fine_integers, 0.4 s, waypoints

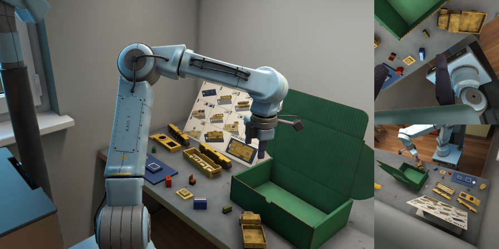R 428 -116 241, 5 1 -100, -48 -88 -4, 72. Camera -233 -529 663, 62 67 -41, 73 -68 1
42782,-11599,24111,-30182,7695,-704,7199

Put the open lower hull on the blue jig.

43020,-10735,24097,-30279,7291,-999,7199
